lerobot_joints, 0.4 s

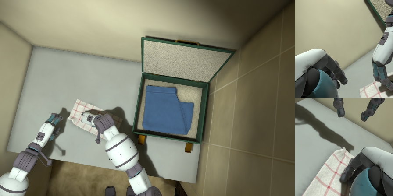R joints 39 9 -36 74 46 -66 -37, 694 70 27, 0 0 -100, 41 91 -1, 52, tips 21 22 153, 30 94 155, 6 94 155. L joints 17 43 -25 108 25 -36 20, 676 238 143, 40 -14 -91, -86 29 -42, 46, tips 21 -25 153, 30 -90 154, 6 -91 155. Torso joints 569. Base. Camera 629 -265 1330, 15 0 -99, -2 -100 0
{"right_j1.pos": 38.9, "right_j2.pos": 8.6, "right_j3.pos": -36.2, "right_j4.pos": 74.0, "right_j5.pos": 46.3, "right_j6.pos": -66.4, "right_j7.pos": -37.4, "right_grip.pos": 44, "right_thumb_x.pos": 21.3, "right_thumb_y.pos": 21.7, "right_thumb_z.pos": 152.7, "right_index_x.pos": 29.7, "right_index_y.pos": 94.2, "right_index_z.pos": 154.6, "right_middle_x.pos": 6.0, "right_middle_y.pos": 94.1, "right_middle_z.pos": 154.5, "left_j1.pos": 17.3, "left_j2.pos": 42.6, "left_j3.pos": -24.9, "left_j4.pos": 108.0, "left_j5.pos": 25.3, "left_j6.pos": -36.3, "left_j7.pos": 20.4, "left_grip.pos": 38, "left_thumb_x.pos": 21.3, "left_thumb_y.pos": -24.6, "left_thumb_z.pos": 153.3, "left_index_x.pos": 30.0, "left_index_y.pos": -90.5, "left_index_z.pos": 154.4, "left_middle_x.pos": 6.0, "left_middle_y.pos": -90.9, "left_middle_z.pos": 154.6, "t1.pos": 568.8, "forward.pos": 0.0, "left.pos": 0.0, "turn_left.pos": 0.0}

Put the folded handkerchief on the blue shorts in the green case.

{"right_j1.pos": 39.1, "right_j2.pos": 8.4, "right_j3.pos": -36.1, "right_j4.pos": 73.5, "right_j5.pos": 46.4, "right_j6.pos": -66.5, "right_j7.pos": -37.4, "right_grip.pos": 44, "right_thumb_x.pos": 21.5, "right_thumb_y.pos": 21.5, "right_thumb_z.pos": 152.7, "right_index_x.pos": 29.7, "right_index_y.pos": 93.8, "right_index_z.pos": 154.6, "right_middle_x.pos": 6.1, "right_middle_y.pos": 94.1, "right_middle_z.pos": 154.5, "left_j1.pos": 17.3, "left_j2.pos": 42.6, "left_j3.pos": -24.9, "left_j4.pos": 108.0, "left_j5.pos": 25.3, "left_j6.pos": -36.4, "left_j7.pos": 20.4, "left_grip.pos": 38, "left_thumb_x.pos": 21.9, "left_thumb_y.pos": -24.0, "left_thumb_z.pos": 152.8, "left_index_x.pos": 29.2, "left_index_y.pos": -90.8, "left_index_z.pos": 154.6, "left_middle_x.pos": 6.1, "left_middle_y.pos": -90.4, "left_middle_z.pos": 154.5, "t1.pos": 568.5, "forward.pos": -0.1, "left.pos": -0.1, "turn_left.pos": 0.0}
